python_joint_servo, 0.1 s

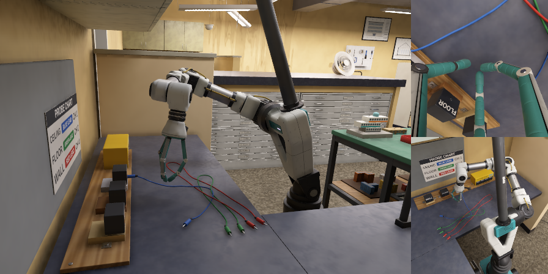R joints 133 17 -99 95 -77 77 137, 589 102 817, 16 14 -98, -49 87 4, 15, tips 0 -24 199, 7 4 199, -8 5 199. Torso joints 105. Base. Camera 624 1034 1223, -17 -95 -26, -99 16 3
arm.servo_j([2.330, 0.304, -1.728, 1.654, -1.337, 1.335, 2.385])
arm.gripper.move(0.015)
arm.move_thumb(0.000, -0.024, 0.199)
arm.move_index(0.007, 0.004, 0.199)
arm.move_middle(-0.008, 0.005, 0.199)
torso.move(0.105)
base.move(0.000, 0.000, 0.000)

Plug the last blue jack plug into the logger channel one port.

arm.servo_j([2.296, 0.181, -1.700, 1.597, -1.331, 1.326, 2.276])
arm.move_thumb(0.000, -0.025, 0.199)
arm.move_index(0.008, 0.005, 0.199)
arm.move_middle(-0.007, 0.004, 0.199)
